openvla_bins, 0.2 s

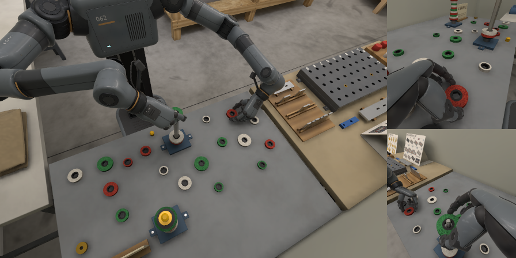R -64 -49 636, 25 -1 97, 78 60 -20, 30, tips 18 15 124, 26 77 125, 6 45 64, -13 42 57. L 193 -72 909, -59 23 77, 21 -88 43, 31, tips 17 -13 123, 26 -78 125, 6 -44 74, -13 -40 66. Camera 1555, 6 -49 -87

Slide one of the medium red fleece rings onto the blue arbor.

128 136 141 128 128 128 40 128 128 128 128 128 128 128 128 128 128 128 128 128 128 128 128 128 128 41 128 127 127 127 130 127 128 128 127 128 128 127
